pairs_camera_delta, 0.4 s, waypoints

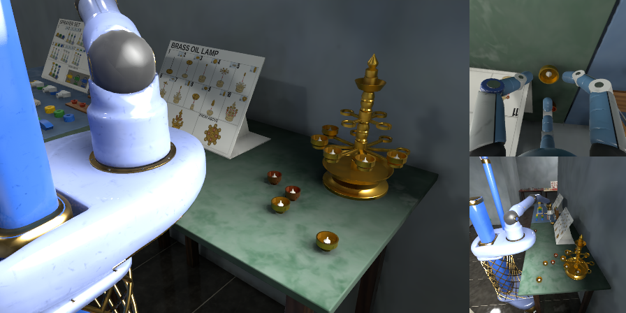R -371 -182 1351, 14 84 52, -40 -43 81, 55, tips 0 -36 146, 31 18 146, -31 18 147. Base. Camera 500, 0 -90 -44

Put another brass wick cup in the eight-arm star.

position x=+4 y=+34 z=+23 grip=+1 thumb thumb_x=+0 thumb_y=+0 thumb_z=+0 index index_x=+0 index_y=+0 index_z=+0 middle middle_x=+0 middle_y=+0 middle_z=+0 | base forward=+0 left=+0 turn_left=+0.0
